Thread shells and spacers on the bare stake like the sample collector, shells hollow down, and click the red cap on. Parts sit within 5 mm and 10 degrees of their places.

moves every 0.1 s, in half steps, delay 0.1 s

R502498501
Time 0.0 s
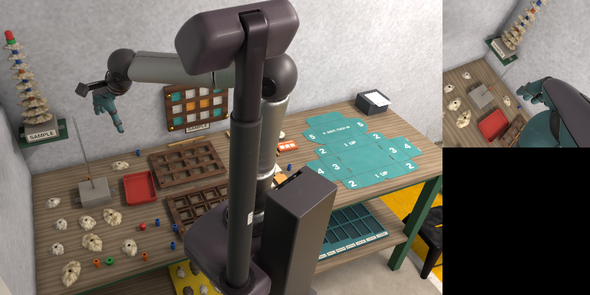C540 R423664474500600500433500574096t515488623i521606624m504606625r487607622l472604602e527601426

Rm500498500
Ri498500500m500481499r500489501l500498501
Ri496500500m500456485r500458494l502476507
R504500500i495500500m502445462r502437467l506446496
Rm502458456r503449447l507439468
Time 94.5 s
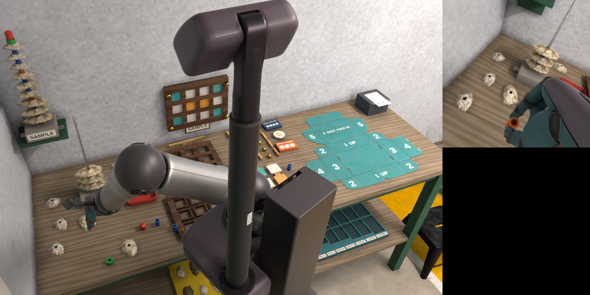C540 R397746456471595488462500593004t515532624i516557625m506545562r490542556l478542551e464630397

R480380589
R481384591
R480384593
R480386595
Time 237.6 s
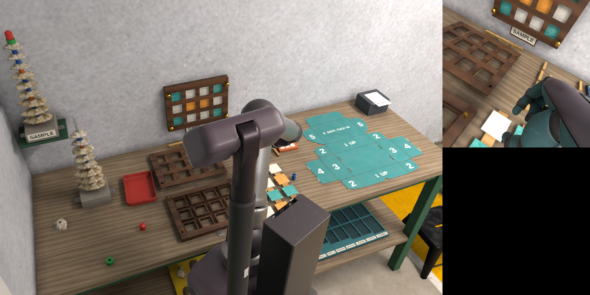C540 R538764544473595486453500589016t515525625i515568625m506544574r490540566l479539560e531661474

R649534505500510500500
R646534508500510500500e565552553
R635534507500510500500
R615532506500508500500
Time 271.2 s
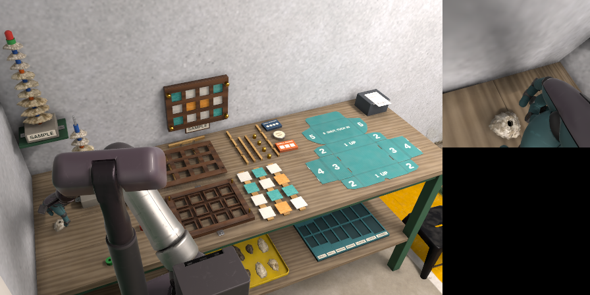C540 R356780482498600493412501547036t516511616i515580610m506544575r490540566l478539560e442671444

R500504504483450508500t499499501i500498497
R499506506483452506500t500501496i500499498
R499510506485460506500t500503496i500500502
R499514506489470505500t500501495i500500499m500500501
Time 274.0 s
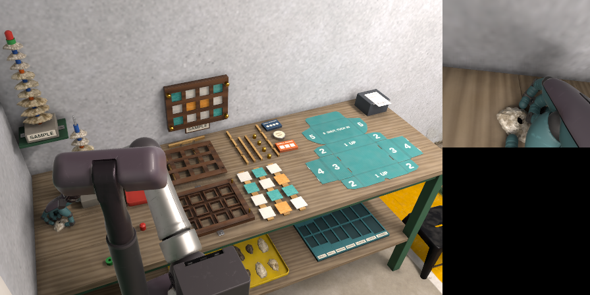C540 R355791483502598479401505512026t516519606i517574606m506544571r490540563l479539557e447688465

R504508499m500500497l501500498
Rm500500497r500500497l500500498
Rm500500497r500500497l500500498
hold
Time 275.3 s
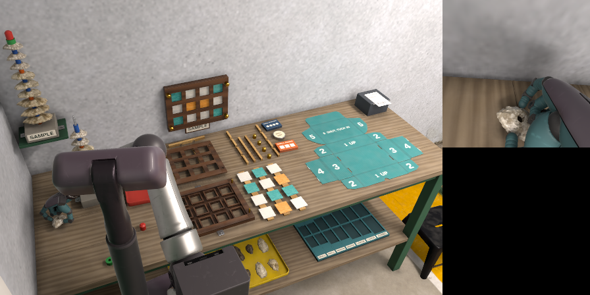C540 R356781483496598480402500519025t517520607i517575608m506545563r490542556l478542551e453678460

R520362499500542500500
R524360503500542500500
R528360505500542500500
R529360508500544500500
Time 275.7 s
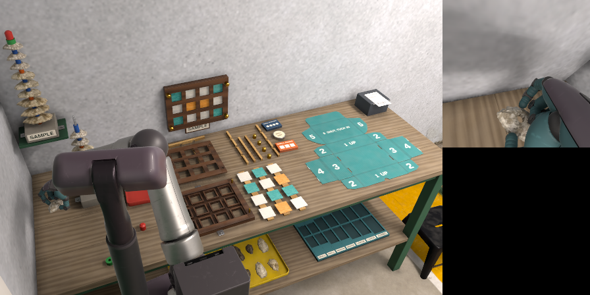C540 R358760483492598481409500541025t517520607i516575608m506545563r490542556l478542551e456664444

R531360510500544500500
R531360514500544500500
R534360518500542500500
R535362525500542500500
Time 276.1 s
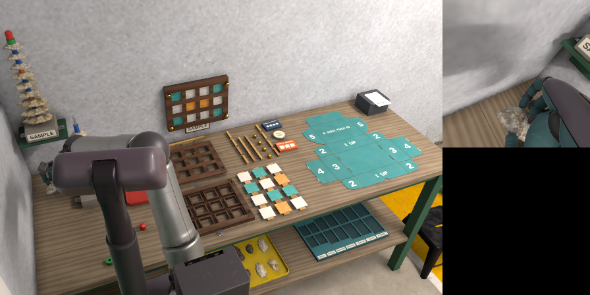C540 R362739485488598483420500560025t517520607i516575608m506545563r490542556l478542551e460656428

R537364529500542500500
R536366535500544500500
R535370541500544500500
R536372547500544500500
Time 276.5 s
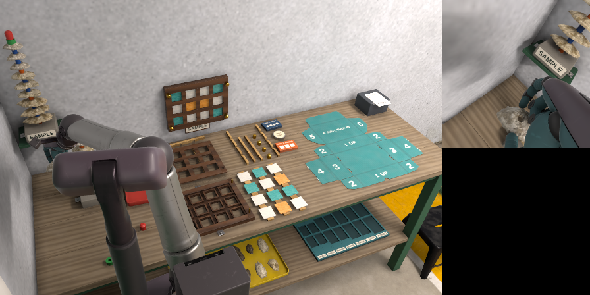C540 R367718489484598486436500577025t517520607i516575608m506545563r490542556l478542551e462653420

R537376555500544500500
R538380563500542500500t499510497r500501500
R537390575500542500500
R535402587500542500500
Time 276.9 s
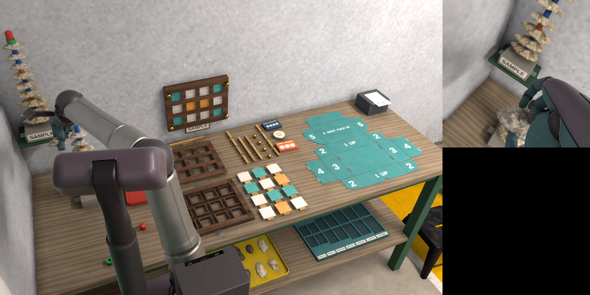C540 R372700498481598490455500589025t517520607i516575608m506545563r490543556l478542551e461653420

R532430599502542500500
R529460604502540500500
R523498588500534500500
R518528565500524500500
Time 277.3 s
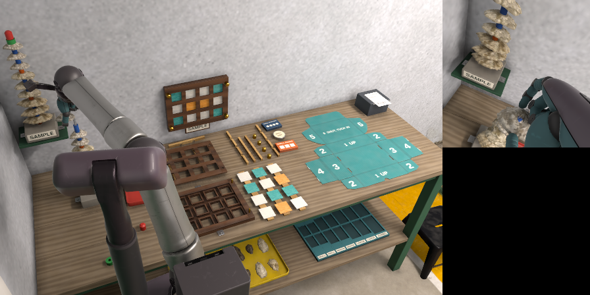C540 R376689513480598495476500597026t516520607i516575608m506545563r490543556l478542551e455657427

R512540536500514500500
R506540517
R503528504
hold
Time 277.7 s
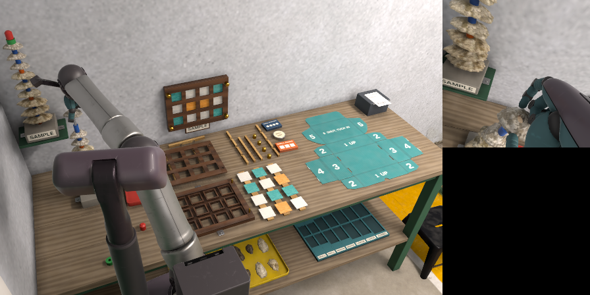C540 R378695520480598496484501599026t516520607i516575608m506545563r490543556l478542551e453658428

hold
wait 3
R502500500
R502504500
R502508500
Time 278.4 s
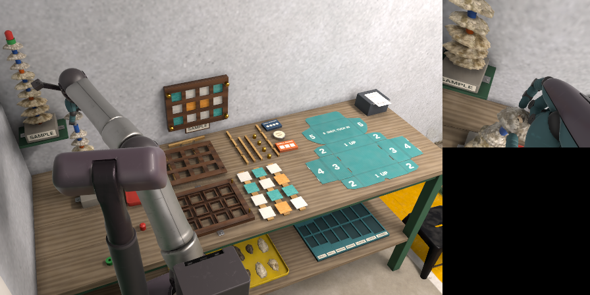C540 R378696520480598496484500599026t516520607i516575608m506545563r490543556l478542551e453658428

R502510500
R502510498
R504508499
R504506499
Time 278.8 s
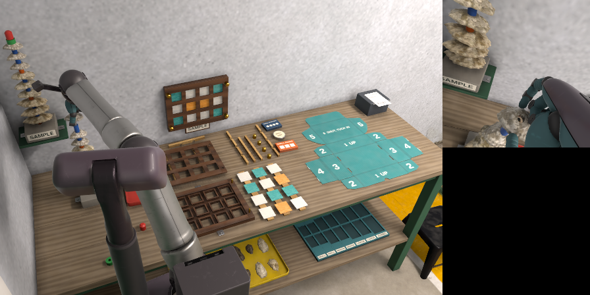C540 R378698520480598496484500599026t516520607i516575608m506545563r490543556l478542551e453658428

hold
hold
hold
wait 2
R502522498
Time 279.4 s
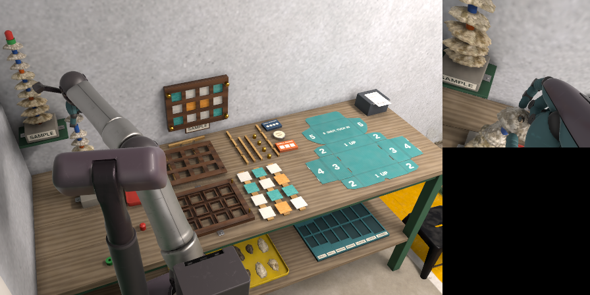C540 R378699520480598496484500599026t516520607i516575608m506545563r490543556l478542551e453658428

R502542498
R502548498
R504538499
R504520499
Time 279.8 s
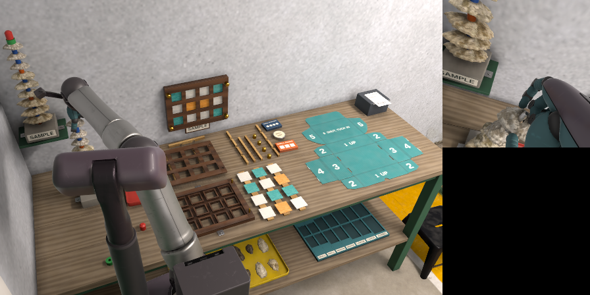C540 R378705520480598496484500599026t516520607i516575608m506545563r490543556l478542551e453658428

hold
hold
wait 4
R504498500
hold
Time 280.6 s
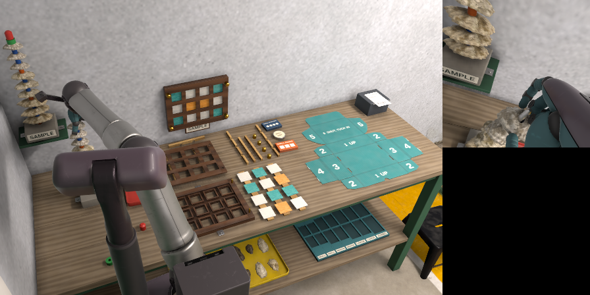C540 R378706520480598496484500599026t516520607i516575608m506545563r490543556l478542551e453658427

hold
Rt500510498i501490498
Rt502505507i499500509m500499501
Rt500493515i498513517m500499505r500499502l500499501
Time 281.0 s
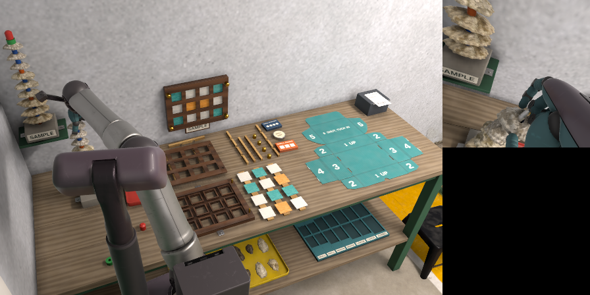C540 R378706520480598496484500599024t516521608i516574610m506545563r490543556l478542551e453658428

Rt495476516i497524515m500500507r500498506l500499503
Rt494472510i500527506m500501507r500498508l501498506
Rt500477502m500500506l501498507
Rt502487499m500499505r500499505
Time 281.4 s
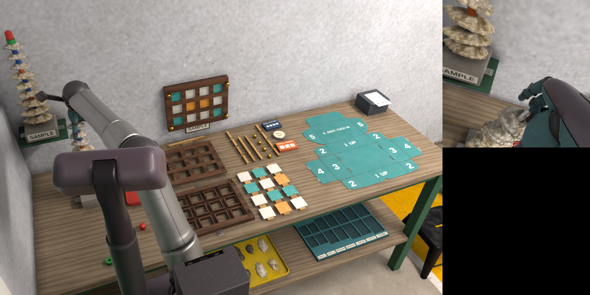C540 R378706520480598496484500599065t513494624i514604624m506545571r490541564l479539556e453658428

Rr500500502
Rr500500501l500500501
R514496500l500500501
R536492502500496500500
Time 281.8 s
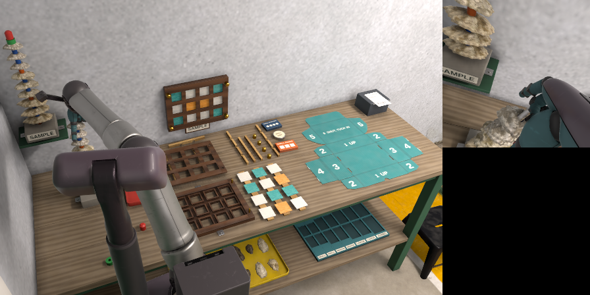C540 R378706520480598496484500599072t515488623i515606624m506544574r490541566l478539559e454658428

R566494504500488500500
R596506502500478500500
R612530490500468500500t500515502i500489502
R614556472502460498500
